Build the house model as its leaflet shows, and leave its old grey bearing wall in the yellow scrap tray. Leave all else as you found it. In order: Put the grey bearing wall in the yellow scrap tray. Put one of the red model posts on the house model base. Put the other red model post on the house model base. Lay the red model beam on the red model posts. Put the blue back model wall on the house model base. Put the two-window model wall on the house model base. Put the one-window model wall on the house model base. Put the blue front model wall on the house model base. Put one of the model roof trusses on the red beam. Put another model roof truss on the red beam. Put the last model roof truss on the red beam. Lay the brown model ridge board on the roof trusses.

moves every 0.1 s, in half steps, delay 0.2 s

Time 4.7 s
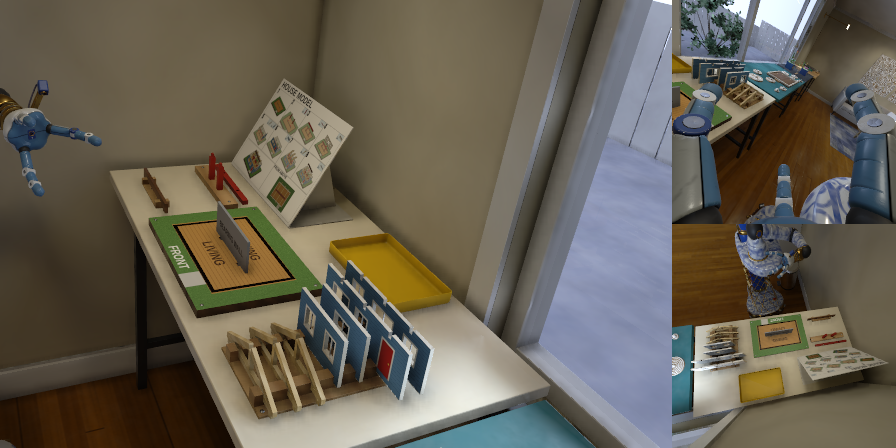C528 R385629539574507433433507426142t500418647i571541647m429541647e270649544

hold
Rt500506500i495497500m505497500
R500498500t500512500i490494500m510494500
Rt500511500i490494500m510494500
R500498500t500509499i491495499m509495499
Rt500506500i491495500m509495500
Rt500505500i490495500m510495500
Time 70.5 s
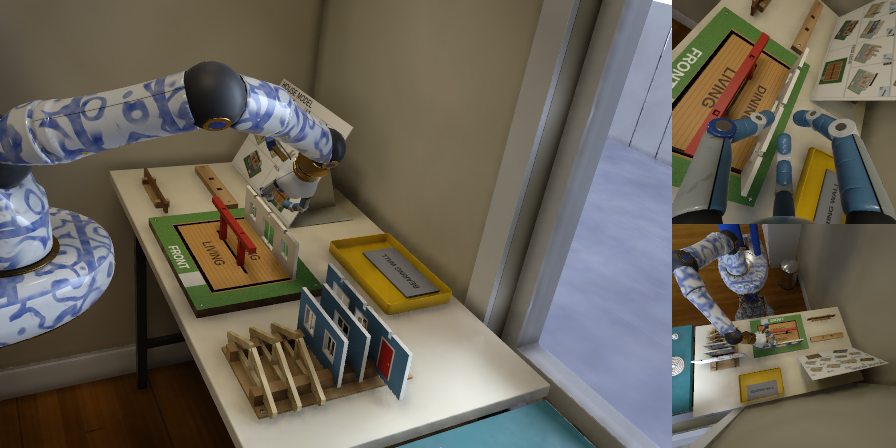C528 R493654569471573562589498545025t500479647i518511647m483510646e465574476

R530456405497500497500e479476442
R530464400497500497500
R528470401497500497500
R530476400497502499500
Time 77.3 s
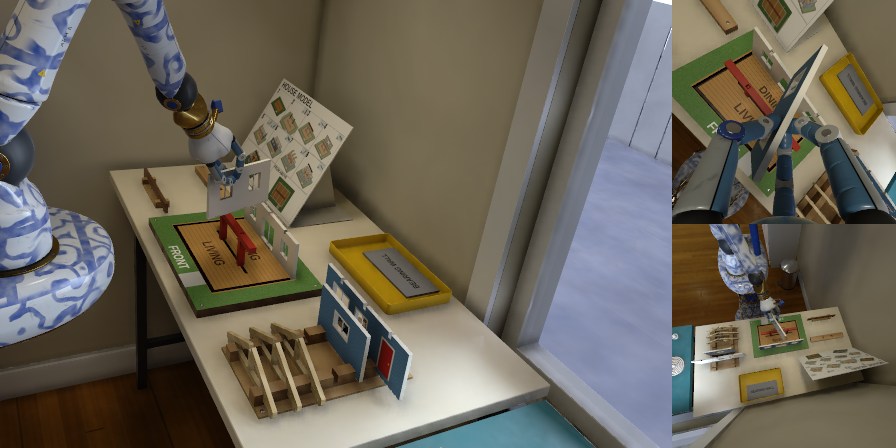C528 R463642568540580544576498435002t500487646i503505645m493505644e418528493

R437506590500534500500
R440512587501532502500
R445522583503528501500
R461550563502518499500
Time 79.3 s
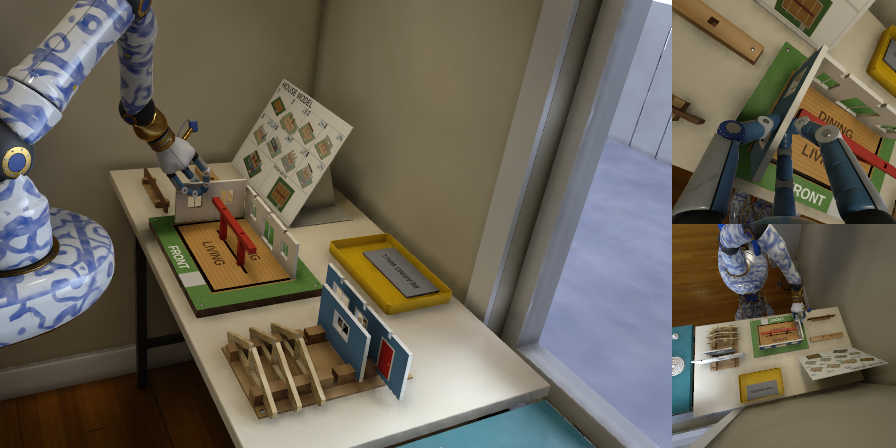C528 R444668602551580531551501414002t500487646i503505645m493505644e418553535

R500510500499500498500
R500512500501500497500
R503512501501500497500
R504512501501500497500
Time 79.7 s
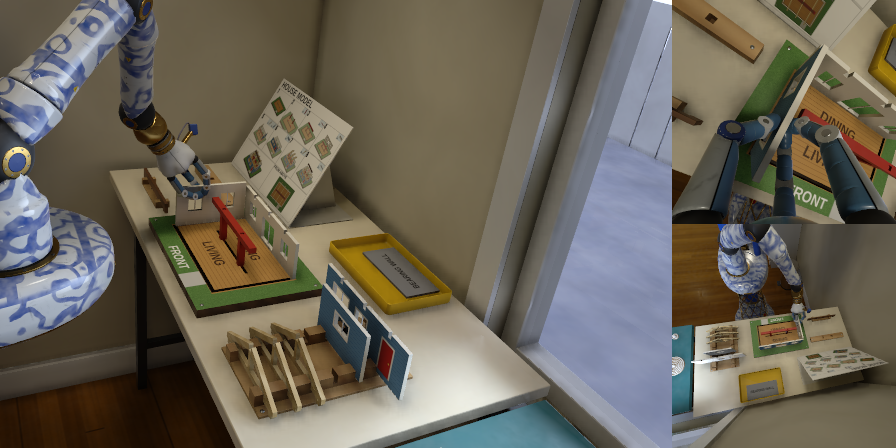C528 R444671603552580531551501414002t500487646i503505645m493505644e418555536

R504512501501500497500
R502512499
hold
hold
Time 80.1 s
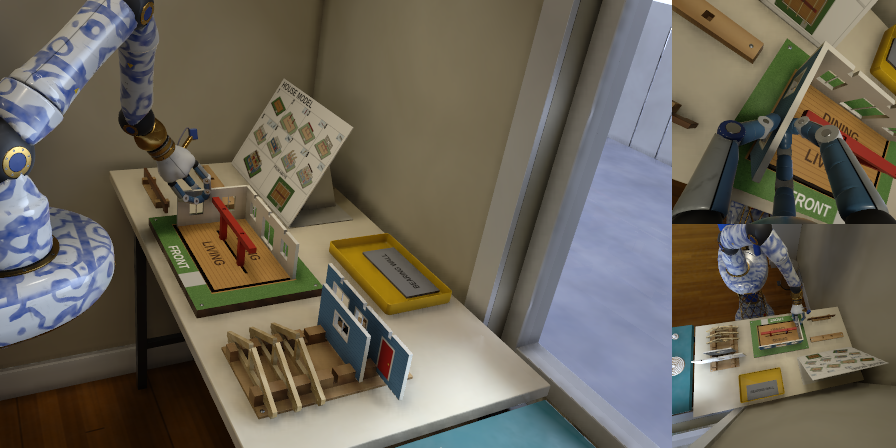C528 R444674603553579532551501414002t500487646i503505645m493505644e418557537

hold
Rt500512494i489492492m511493493
R499500498t500500501i499500500m501500500
Rt500499500i501500500m499500500
Rt500499500i501500500m499500500
Rt500499499i501501499m499500499
Rt500498499i502501499m498501499
Rt500497499i503501500
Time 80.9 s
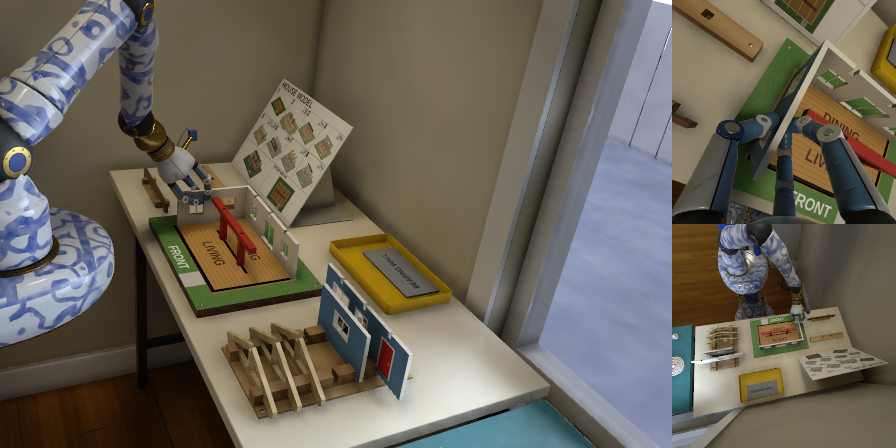C528 R444674603553578532551501414007t500484647i506507646m491506645e418557538

Ri502501500
Rt500499500i505502501m498501501
R500496500t500499500i508503501m494503502
R500480500t500498500i509503501m493503502
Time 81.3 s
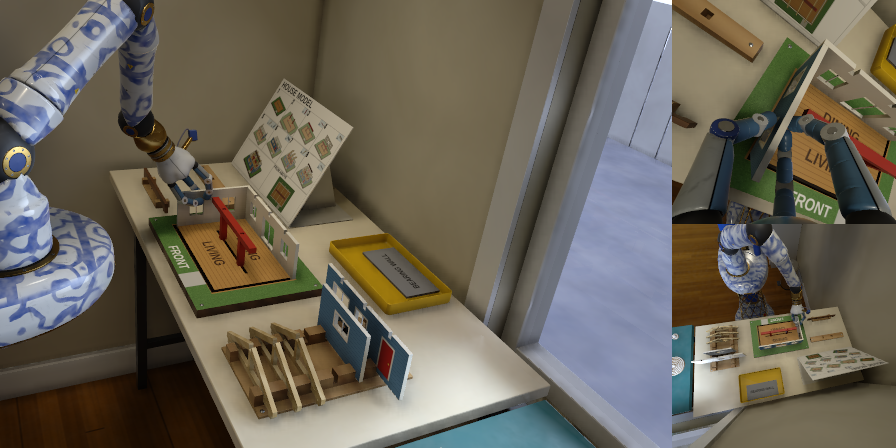C528 R444674603553578532551501414012t500481646i508508645m490507644e418557538

R502462495
R515452478502506499500
R531454457501512497500i502500500
R546470437501524496500m499501500
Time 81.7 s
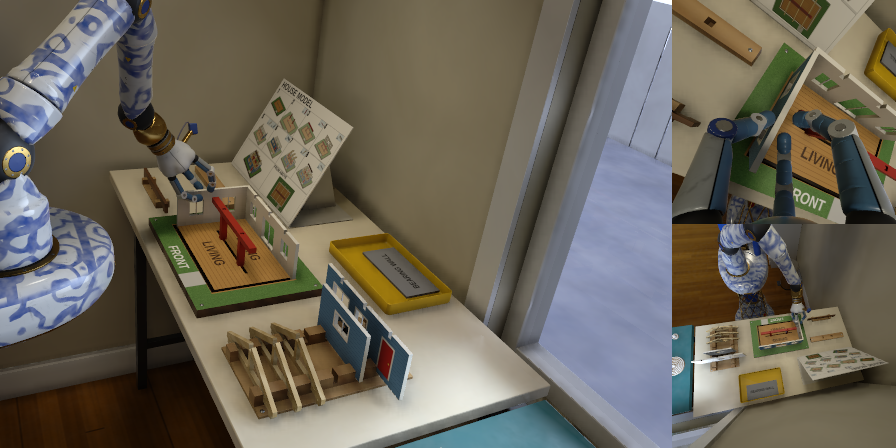C528 R445668602553578532551501414024t500480646i517511646m483510646e417554536

R556486425500534494500
R559492420500538494500
R560492419502538495500
R560492419502538495500
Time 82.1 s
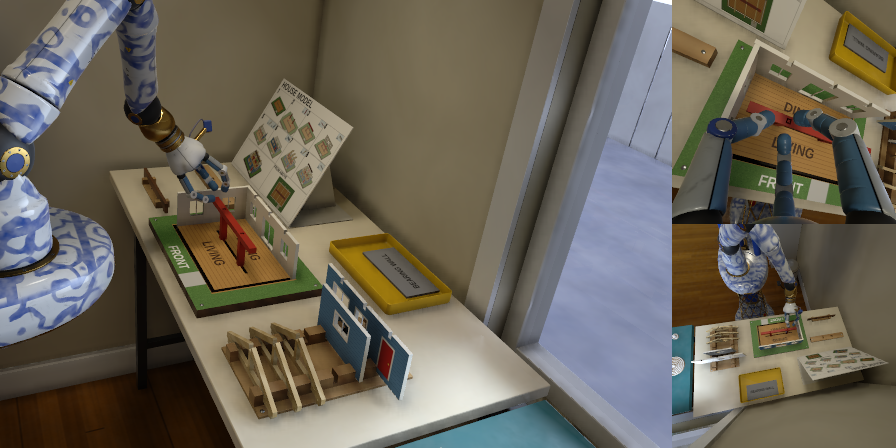C528 R456662587561576522533501406025t500479646i518511646m482511646e418548529

R560494419501538496500
R561494421503538497500
R560492419503538497500
R559492420504538499500
